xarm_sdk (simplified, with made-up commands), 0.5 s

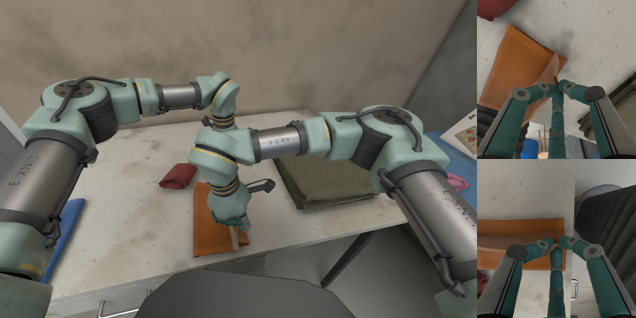R 377 42 888, 6 -14 -99, -97 23 -9, 3, tips 0 -14 148, 13 4 148, -2 1 139. L 582 94 896, 1 -3 -100, 99 -16 2, 2, tips 0 12 148, 2 -3 141, -11 -4 148. Base. Head 6 42. Camera 110 10 1345, 74 8 -67, 10 -99 0
right.set_servo_cartesian([377.0, 42.4, 887.6, -174.9, -7.0, -103.9])
right.set_gripper_position(19)
right.move_thumb(0.0, -13.8, 148.2)
right.move_index(12.6, 4.3, 148.1)
right.move_middle(-1.5, 0.9, 138.6)
left.set_servo_cartesian([581.8, 94.1, 896.3, 179.1, 1.7, 80.8])
left.set_gripper_position(12)
left.move_thumb(0.0, 11.6, 147.6)
left.move_index(2.3, -2.5, 140.9)
left.move_middle(-11.4, -3.9, 147.6)
base.move(0.0, 0.0, 0.0)
head.move(6.0, 42.0)

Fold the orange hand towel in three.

right.set_servo_cartesian([383.5, 23.1, 892.7, -175.9, -6.1, -103.7])
right.set_gripper_position(14)
right.move_thumb(0.0, -10.2, 146.3)
right.move_index(8.7, 5.4, 146.5)
right.move_middle(7.0, -4.4, 131.8)
left.set_servo_cartesian([592.3, 67.4, 901.8, 178.7, 2.8, 80.7])
left.set_gripper_position(4)
left.move_thumb(0.0, 9.7, 146.9)
left.move_index(-4.4, 2.7, 135.9)
left.move_middle(-8.0, -4.6, 146.4)
